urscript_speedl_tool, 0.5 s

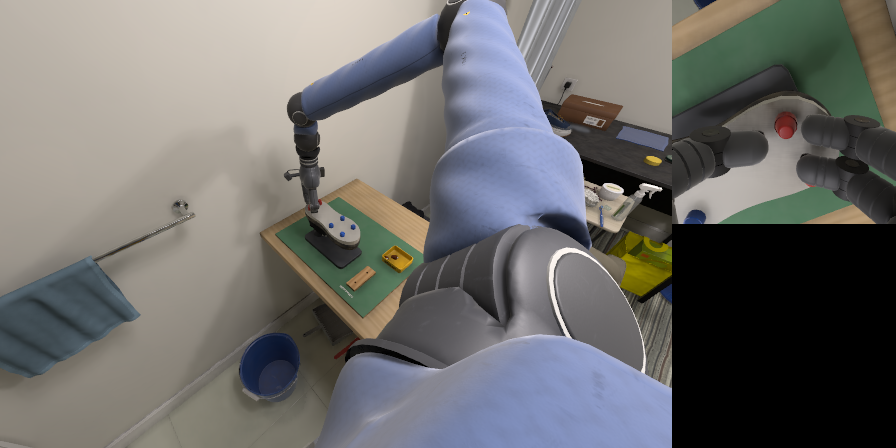R -88 673 788, 0 100 0, -22 0 98, 20, tips 0 -22 159, 15 21 160, -15 20 160. Base. Head -50 44. Camera 848, 0 70 71, 100 0 0

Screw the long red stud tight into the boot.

speedl(in_tool([0.006, 0.013, 0.001, -0.01, -0.01, -1.69]), a=5)
rq_move(222)
set_thumb([0.000, 0.000, 0.000])
set_index([0.000, 0.000, 0.000])
set_middle([0.000, 0.000, 0.000])
set_base([0.000, 0.000, 0.000])
set_head([0.00, 0.00])
